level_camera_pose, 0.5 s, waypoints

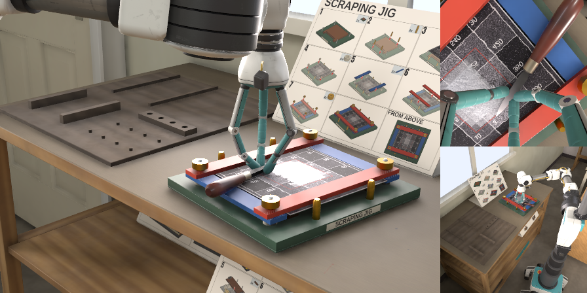R 68 459 1105, -1 100 -3, -81 1 59, 5, tips 0 -13 199, 2 5 198, -7 5 199. Base. Camera 508, 0 36 93, 100 0 0
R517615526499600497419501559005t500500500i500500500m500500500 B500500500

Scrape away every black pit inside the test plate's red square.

R521616521497600498429499571000t500507498i496494497m505497498 B501500501
